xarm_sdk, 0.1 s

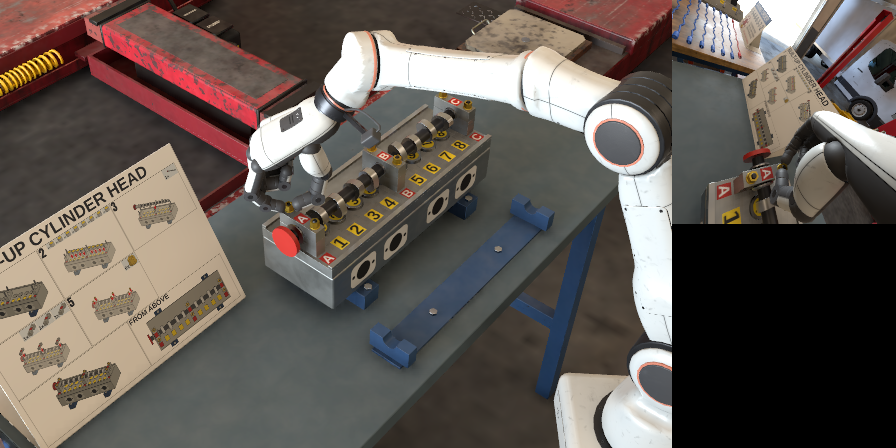R 633 -278 187, 0 0 -100, 98 20 0, 2, tips 25 48 155, 26 79 157, 9 63 99, -14 59 88, -31 58 79. Base. Camera 478 805 1178, 5 -73 -68, -100 -7 0
arm.set_servo_cartesian([632.5, -277.9, 186.6, -180.0, -0.1, 101.4])
arm.set_gripper_position(11)
arm.move_thumb(25.0, 47.8, 154.7)
arm.move_index(25.9, 78.6, 157.0)
arm.move_middle(9.5, 63.2, 98.6)
arm.move_ring(-13.8, 59.4, 88.3)
arm.move_little(-30.8, 58.0, 79.3)
base.move(0.0, 0.0, 0.0)

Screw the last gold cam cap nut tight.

arm.set_servo_cartesian([632.3, -277.4, 186.4, -180.0, 0.0, 101.4])
arm.set_gripper_position(54)
arm.move_thumb(25.0, 42.8, 154.8)
arm.move_index(25.9, 83.4, 157.1)
arm.move_middle(9.4, 63.1, 98.6)
arm.move_ring(-13.8, 59.4, 88.5)
arm.move_little(-30.5, 58.0, 79.3)
base.move(0.1, -0.1, 0.0)
